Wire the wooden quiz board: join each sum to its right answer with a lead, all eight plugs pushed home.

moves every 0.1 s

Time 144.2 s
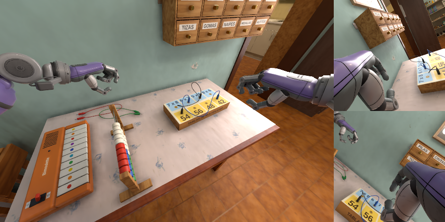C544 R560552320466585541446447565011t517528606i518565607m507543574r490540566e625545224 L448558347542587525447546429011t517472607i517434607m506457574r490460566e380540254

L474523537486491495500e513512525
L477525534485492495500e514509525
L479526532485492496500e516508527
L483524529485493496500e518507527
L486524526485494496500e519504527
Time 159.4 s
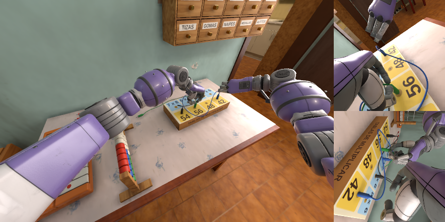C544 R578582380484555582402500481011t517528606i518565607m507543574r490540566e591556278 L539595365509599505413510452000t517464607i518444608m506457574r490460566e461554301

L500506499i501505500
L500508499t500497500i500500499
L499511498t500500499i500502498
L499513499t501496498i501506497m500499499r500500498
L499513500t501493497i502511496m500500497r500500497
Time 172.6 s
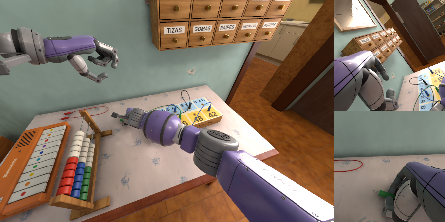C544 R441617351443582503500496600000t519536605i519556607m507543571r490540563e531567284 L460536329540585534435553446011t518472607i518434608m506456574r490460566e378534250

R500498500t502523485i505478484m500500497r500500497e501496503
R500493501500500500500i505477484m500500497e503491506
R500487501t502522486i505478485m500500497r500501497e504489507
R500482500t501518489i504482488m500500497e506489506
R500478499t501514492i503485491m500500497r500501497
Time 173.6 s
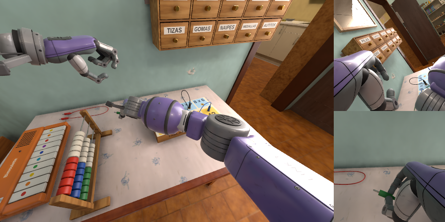C544 R442602352443582503500496600000t519535607i519555609m507544563r490543555e536558290 L460536329540585534435553446011t518472607i518434608m506456574r490460566e378534250

Ri502488492r500501500
hold
hold
hold
hold
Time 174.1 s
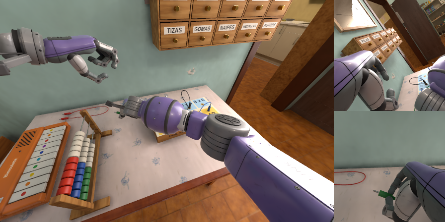C544 R442602352443582503500496600000t518535607i519555608m507545562r490543555e536558289 L460536329540585534435553446011t518472607i518434608m506456574r490460566e378534250

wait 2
R500499500 L500499500
R499494500e496511491 L500494500e501501502
R499484500e491518482 L500486499e503499504
R500478500t502513492i503487492e486515477 L500478499501500500500e505498506
R501474501501500500500t502512493i503488493e483507477 L500473500e506498509
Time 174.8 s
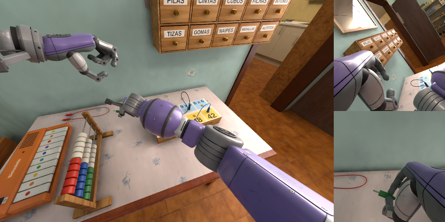C544 R441600353443582503500496600000t518535607i519555608m507545562r490543555e532567285 L460534330541585534435553446011t518472607i518434608m506456574r490460566e379538252

R501475501t502515491i503486491e482499478 L500474500e507495509
R501480500t502517490i504484490e482494480 L500479500e506493506
R500485499i504484489e481491479 L500485501e505492503
R499494499t501513493i503488493m500501500e480496480 L500493501499500500500e505498502
R499500499499501500500e486501487 L500499501e503502502
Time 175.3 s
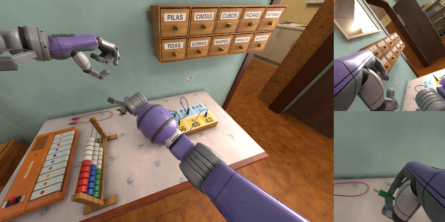C544 R442602356443582504499495600000t519535606i519555608m507545562r490543555e523576277 L460535333541585534435553446011t518472607i518434608m506456574r490460566e382547258

Re495504495 Le501504502
R500499500t501512493
R500498500501500500500
hold
hold
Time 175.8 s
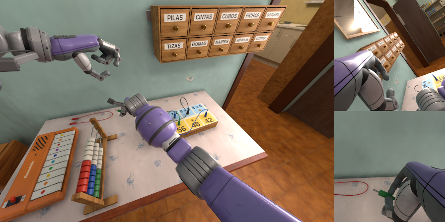C544 R442602355443582503500496600000t519535607i519555608m507546562r490543555e522577275 L460536333541585534434553446011t518472607i518434608m506456574r490460566e383547259

R502493501500496496500e505491509 L494495500501501502500
R506484501501491490500e512480520 L486488500502502506500
R511480501502486485500t501513493e516471527 L475483502503503509500
R514480501502484482500t501514492i503487492e517466527 L465482505504503510500
R516483501503483480500t501516490i503485490e516463526 L457485506505504511500
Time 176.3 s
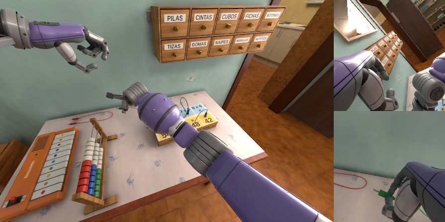C544 R445597355457590498485495599000t519535607i519555608m507546562r490543555e527567285 L452531334534587535428548450011t518472607i518434608m506456574r490460566e382544259

R517484500505482479500t502519488i504483488e517462523 L453488505505505511500
R521486500507480478500t502521486i504481486e519461521 L453492504506506512500
R522488500509479478500t503523484i505479483e519462517 L457497502507506513500
R524492500511479479500t503524483i506477482e521467513 L464504499509506513500
R524494498513478479500e521476509 L472510496509507513500
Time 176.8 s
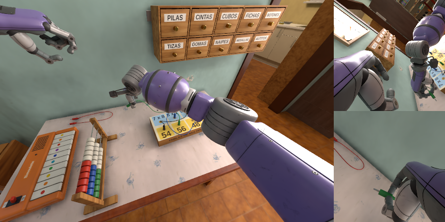C544 R459590355498600505447495585000t519536606i519555608m507546562r490543555e537548294 L427527336518588545414536464011t518472607i518434608m506456574r490460566e379539255

R525497497514478480500 L483518493510508513500e496507485
R526500497516478481500t502522485i505479484 L493525491511508512500e499520486
R527503497518478483500t501519487i504481486 L505534487511508512500e504536488
R526505497519478484500t500515491i503485490m500500499r500501499 L514539483511509511500e509546489
R526508497520479486500t500511494i502488493 L523544480512509510500
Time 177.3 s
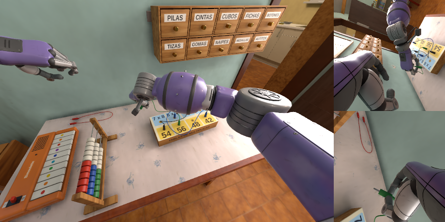C544 R473590355522589540417496555000t519536606i519555609m507546562r490544555e553544296 L425541331507580560404521484011t518472607i518434608m506456574r490460566e380553247

R526510497521479489500 L531549478512509509500
R526514497521479491500r500499500 L539554476512509509500
R526517497521480492500 L544557476512510508500
R523520498520482494500 L545558477512509507500
R520521498519483496500 L542557478511509506500
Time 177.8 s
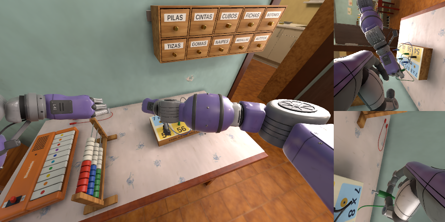C544 R486596355514562577402497520000t518535607i522555609m507546561r490543555e572550291 L445569320507565576400507503011t518472607i518434608m506456574r490460566e393580233

R517524499518484498500t502513492i499488492m500500501r500500501 L534552481510509505500
R515527499516485499500 L525549486509508504500
R511522499511490499500t502514491i500487491 L514535491506505502500
Rt502512493i501488493 L505515496
L500503500500501500500
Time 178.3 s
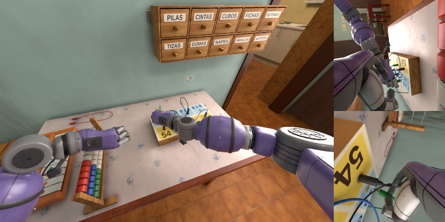C544 R492606355498543590400497499000t519535606i519555609m507546562r490543556e581562282 L456589313512555583401500514011t518472607i518434608m506456574r490460566e403589217

Ri502489493
L500500500
hold
R500500500
Ri499488492
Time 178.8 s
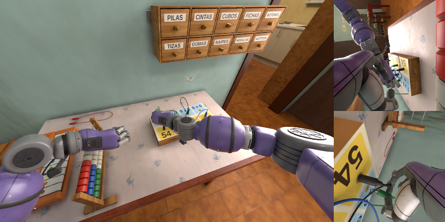C544 R492606355498543590400497499001t520535607i523555609m507546562r490543556e581562282 L456589313512555582401500515011t518472607i518434608m506456574r490460566e403589217

hold
hold
Ri503489493
hold
hold
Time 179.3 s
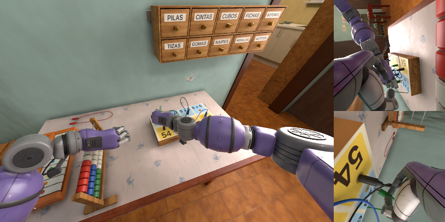C544 R492606355498543590400497499000t520535606i519555608m507546562r490543556e581562282 L456589313512555582401500515011t518472607i518434608m506456574r490460566e403589217

hold
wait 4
R499501500504500497500
R499503500507500494500e496503500
R499504500508500493500
R499503500508500493500
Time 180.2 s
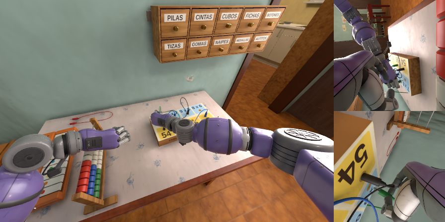C544 R492606355500538593400502499000t520535606i519555608m507546562r490543556e580564282 L456589313512555582401500515011t518472607i518434608m506456574r490460566e403589217

R499503500
R500501500502500498500
hold
hold
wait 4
R500500500501500500500
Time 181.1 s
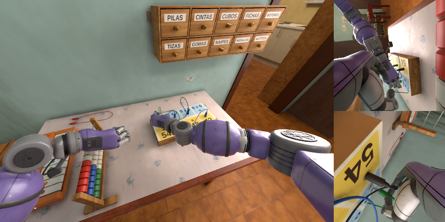C544 R491607356502532595400508499000t520535606i519555608m507546562r490543556e579565282 L456589313512555582401500515011t518472607i518434608m506456574r490460566e403589217

R500502500
R500504500
R499505500
R499504500
hold
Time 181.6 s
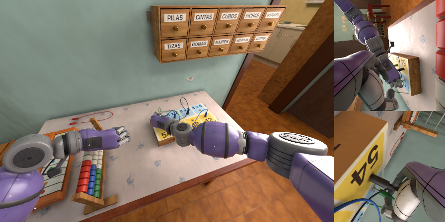C544 R491609356502531595400508499000t520535606i519555608m507546562r490543556e579566281 L456589313512555582401500515011t518472607i518434608m506456574r490460566e403589217

R500501500t499513494i502488493
hold
R500501500
Rt500514492i501486490
Rt501516490i501483488
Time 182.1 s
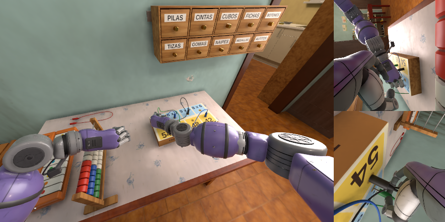C544 R491609356502531595400508499000t518536607i521555609m507546562r490543556e578567281 L456589313512555582401500515011t518472607i518434608m506456574r490460566e403589217

R501501499498500501500t502520487i503480485
R501502499495500502500t501516490i503484489r500500499
R501503499494500503500t501512493i503487492
R501504498493500504500
R501505497492500504500t501514492i503486491
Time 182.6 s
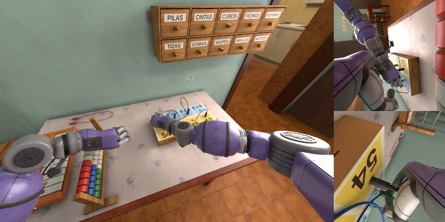C544 R492610355500539592400504499000t518535607i518555609m507546562r490543555e579565281 L456589314512555582401500515011t518472607i518434608m506456574r490460566e403589217

R501506497492500504500t502516491i504484489r500500501
R501505498494500503500t502519489i504481487
R501503499t503521486i505479484
Rt503523484i505477482
Rt504525482i506476480
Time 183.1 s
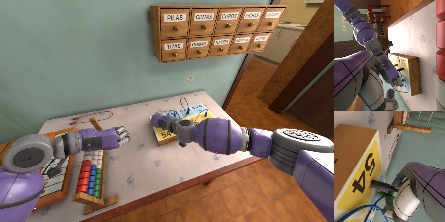C544 R492611354498546589400499499000t517536607i518555609m507546562r490543556e580564282 L456589313512555582401500515011t518472607i518434608m506456574r490460566e403589217

hold
Rt503523484i505478482m500499501r500500501
R500500500t502513493i503489491m500499505r500498504
R500499501501500500500t500500498i500503497m499500507r500499505
Rt500495500i499508498m499499510r500497507
R500497501493503503500t500493501i499508499r500498507
R500495501479508507500t500493501i499507500m500499504r500499505
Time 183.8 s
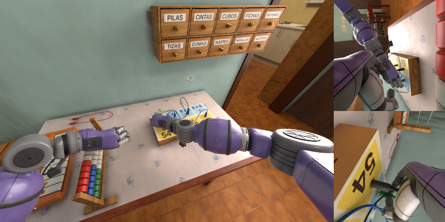C544 R492611354499549587400498500006t517532606i518562607m506544573r490540564e580563282 L456589313512555582401500515011t518472607i518434608m506456574r490460566e403589217

R500494502469512510500t500498500i500502500m500500502e492456522
R500495502466513511500
R500495502466513511500
R500497500468512511500i500499501
R501496501472510510500e478448515
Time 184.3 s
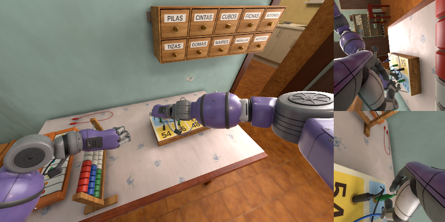C544 R492611354501588547405486527009t518530606i518565608m506544574r490540566e574541292 L456589314512555582401500515011t518472607i518434608m506456574r490460566e403589217

R501498501478508507500i500499500e476454511
R502497503484507505500
R501498502485507505500e491490502
R501499501483507506500
R500500499481507506500
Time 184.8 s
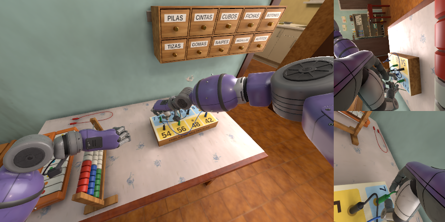C544 R492610354495598517411488543009t517530606i518564608m506544574r490540566e568530295 L456589313512555582401500515011t518472607i518434608m506456574r490460566e403589217

R500499499487504505500
hold
hold
hold
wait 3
Rt500505500i500495500
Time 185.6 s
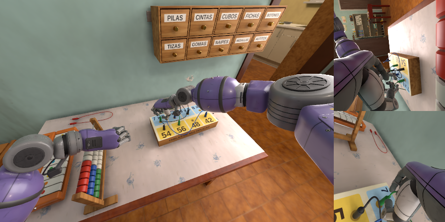C544 R492609353491599506413489548009t517530606i518564608m506544574r490540566e569536295 L456589314512555582401500515011t518472607i518434608m506456574r490460566e403589217

R500500501
Ri500495500
R499501500i501495500
R500502499t500501500i501495500
R500504499t500502500i501495500
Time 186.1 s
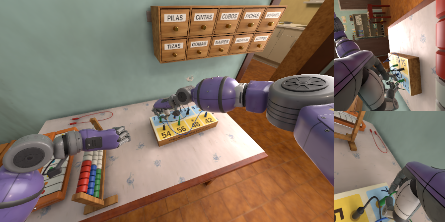C544 R492610353491599506413489548000t518535607i519557608m506544574r490540566e569536295 L456589314512555582401500515011t518472607i518434608m506456574r490460566e403589217

R501506499t500502500i500495500
R500508499t500503500i500495500
R500510499t500499499i500499499
R501513499t501504498i501495497m500500499r500500499
R501515499499500499500t501508496i502492495m500500497r500500497
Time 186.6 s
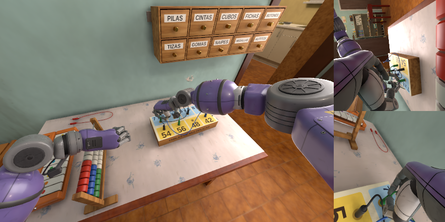C544 R492612353490599506413489548000t517536605i519554607m506544574r490540566e568538295 L456589314512555582401500515011t518472607i518434608m506456574r490460566e403589217

R501514500t501510496i502490495
R501514499m500500497r500500497
Rm500500497r500500497
Rm500500497
Rm500500497r500500497
L500500502
Rm500500497r500501497
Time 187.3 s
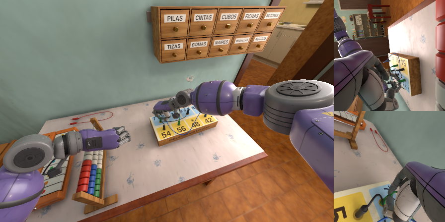C544 R492613353490599506413489548000t518536604i519554607m506544568r490540559e568539295 L456589314512555582401500515011t518472607i518434608m506456574r490460566e403589218

hold
R501510500500500499500t501508497i501492496
R500504501t500502500i500500499m500499503r500499503
R500501501501500500500t500495503i499509501m500500505r501498506
R500500501t500493502i499511501m500500505r501498507
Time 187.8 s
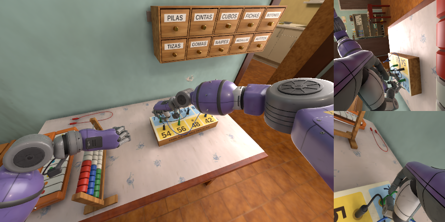C544 R492612353491599507413489548000t518535605i519556607m506544569r490540561e568538295 L456589314512555582401500515011t518472607i518434608m506456574r490460566e403589217

R500496501t499491502i498511501m500501505r500500505
R500491500t499492501i499505500m500500504
R500482500t500498500i500501500m500500504e502486501
R500476500t500501500m500499502e504482500
R507472496500501501500e512477497 L497493505498498499500e499501510
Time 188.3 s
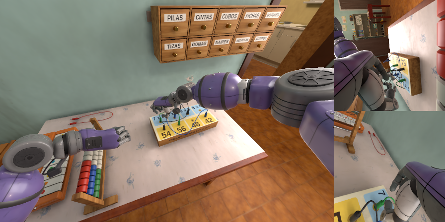C544 R492604353490599507413488548012t517528607i518566608m506543575r490540566e569533295 L456589314512556582401500515011t518472607i518434608m506456574r490460566e403589217

R516472490501502502500m500500499e523474492 L493482513494495498500e494498525
R527471485502503504500m500500499e534469486 L488473524490492496500
R535472481502504505500 L483470535488491495500
R542471476502505505500 L479469542487490493500
R545472473502505505500 L478469543487490492500
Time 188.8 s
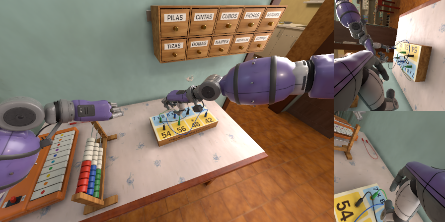C544 R508589344484598512418480554011t517528607i518566608m506543574r490540566e587517286 L448575329507570571401511499011t518472607i518434608m506456574r490460566e397583239

R550471470503505505500e556490456 L477469541486490491500
R555471468503505506500e561506445 L476470537486489490500
R559471467504505506500e560513435 L477473529487489489500
R560471465504506505500 L478476520487490489500
R559471465504506505500 L480478508488491488500
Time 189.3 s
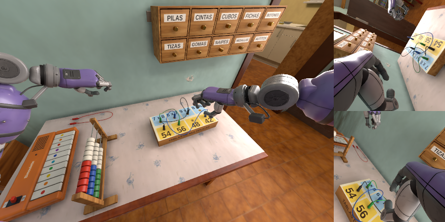C544 R537574327476594522427467560011t517528607i518566608m506543574r490540566e616517257 L436561344510584553407526476011t518472607i518434608m506456574r490460566e393571258

R561474464504506506500 L482482498488490487500
R561474465504505506500 L485484486489491487500
R560476466504505505500 L488487476490492487500e495503486
R556478468504505504500 L490490468491493487500e497510479
R552479470504505504500 L493493462492494487500
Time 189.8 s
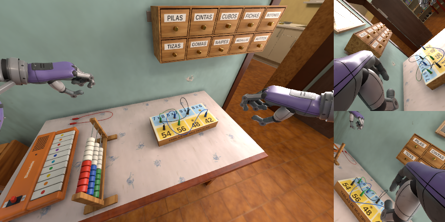C544 R567560310469589533437455563011t517528607i518566608m506543574r490540566e627531216 L429554333525588540420542457011t518472607i518434608m506456574r490460566e391570254

R549480472504505504500e492525448 L495495459493494487500
R545482474503505504500e490524458 L496496458494495488500
R538485479503504503500e490521469 L497496465495496489500
R532487483503503503500 L497496473496497490500
R521492489502502502500 L497498484497498493500
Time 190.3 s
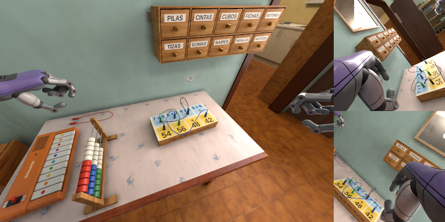C544 R587552299466585541445447565011t517528607i518566608m506543574r490540566e622542196 L428552315540585535434553447011t518472607i518434608m506456574r490460566e394579242

R510496495
L500500499
hold
hold
R501504500e500496497 L500503500
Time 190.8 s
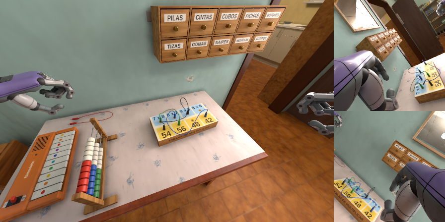C544 R588551298466585541445447565011t517528607i518566608m506543574r490540566e621543194 L428552314540585534434553446011t518472607i518434608m506456574r490460566e394580241

R500512500e501490495 L500511501499500500500e496505494
R500521501499500500500e501490495 L500521501e493512491
R499525501e500497497 L500526500e494518492
R500525500e499503497 L500525500e497520493
R500521500e498506497 L500521500e497518496
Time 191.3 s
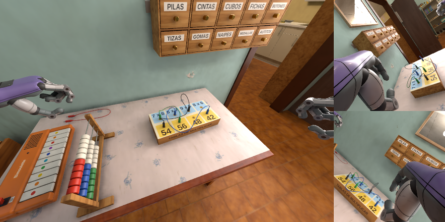C544 R588554296466585540445447565011t517528607i518566608m506543574r490540566e621531190 L428554312540585533434552446011t518472607i518434608m506456574r490460566e392578235

R500518500501500500500e498508498 L500517500e497517498
R500513500e498509498 L500513500e495514499
Re499504498 L500506500501500500500e496508499
hold
L500499500
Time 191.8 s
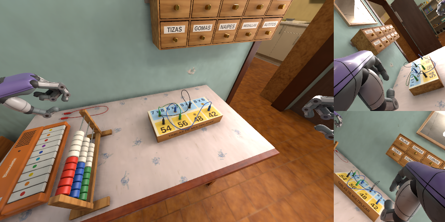C544 R587551295466585541445447565011t517528607i518566608m506543574r490540566e620527188 L428551310540585534434553446011t518472607i518434608m506456574r490460566e390576233

hold
hold
L491501506501494504500
L481502513501488508500
L473506519501484511500
L467513523502481513500
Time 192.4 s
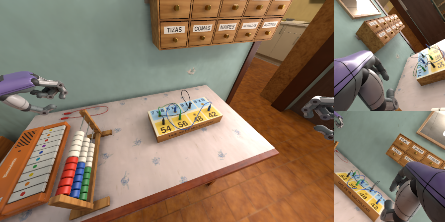C544 R587551295466585541445447565011t517528607i518566608m506543574r490540566e620527188 L420552315527588540438547437011t518472607i518434608m506456574r490460566e389574232

L462520528502480514500
L457525531501479515500
L453530534499479517500
L452533536499478518500
L451537538498478518500
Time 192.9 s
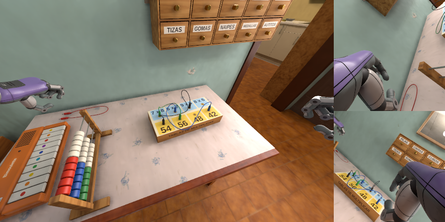C544 R587551295466585541445447565011t517528607i518566608m506543574r490540566e621527188 L396566332486590542454532417011t518472607i518434608m506456574r490460566e386571231

L450539538498479518500
L451541537497480518500e500495521
L454541535496481517500e504500528
L458540533495482516500e509504533
L463538529495484514500e514508534
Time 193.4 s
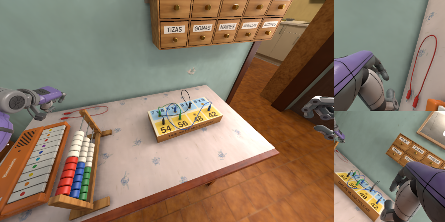C544 R587551295466585541445447565011t517528607i518566608m506543574r490540566e620527188 L370586349448582524479515403011t518472607i518434608m506456574r490460566e387569243

L469535525495487512500e518510533
L477531519496489511500
L488519511498494507500
L497507505499498503500
L500501501
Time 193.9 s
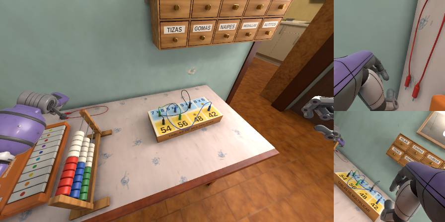C544 R587551295466585541445447565011t517528607i518566608m506543574r490540566e620527188 L359598357434574510493507401011t518472607i518434608m506456574r490460566e394572255

hold
L500503500
L496515498500498500500
L493529497500497500500
L494531497501496500500
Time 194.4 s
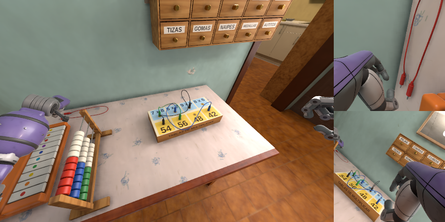C544 R587551295466585541445447565011t517528607i518566608m506543574r490540566e620527188 L358604356433574508495506400011t518472607i518434608m506456574r490460566e395574255

L496525498501497500500
L498518499500497500500
L499515500
L499511500500499500500
L500509500
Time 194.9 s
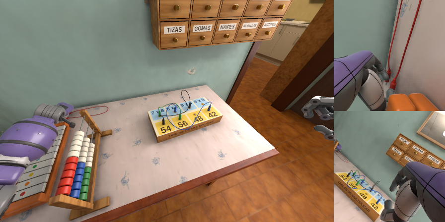C544 R587551295466585541445447565011t517528607i518566608m506543574r490540566e620527188 L356613356433574506499507400011t518472607i518434608m506456574r490460566e398578255

L500507500
L500504500
hold
L500502500
hold
hold
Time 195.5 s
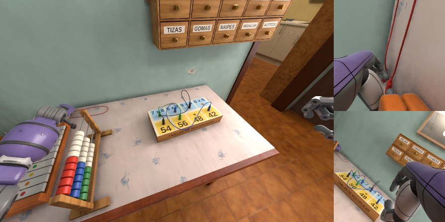C544 R587551295466585541445447565011t517528607i518566608m506543574r490540566e620527188 L357616356433574506499507400011t517471606i518434608m506456574r490460566e399578256

Lt501501500
hold
Lt501499500i500501500
Lt501496500i500505500
hold
Lt501496500i501505500
Li501505500
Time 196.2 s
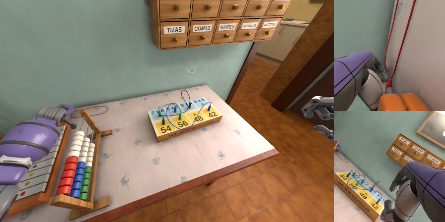C544 R587551295466585541445447565011t517528607i518566608m506543574r490540566e620527188 L357616356433574506499507400006t517469606i518438608m506456574r490460566e399578256

Li501505500
Lt501498500i500505500
Lt501497500i500505500
Lt501494497i501506496m500500499r500500499
Lt502485491i503514490m500500497r500500497
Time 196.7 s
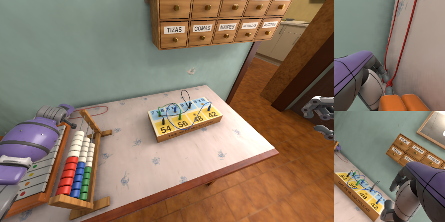C544 R587551295466585541445447565011t517528607i518566608m506543574r490540566e620527188 L357615356433574506499507400002t517467606i518443608m506456574r490460566e399578256

Lt504477485i505520484
L500499500m500500497r500500497
L500497500t504476484i505522484m500500497r500500497
L500491500t504477485i505522485m500500497
L500485500t503480487i504518488m500500497r500500497
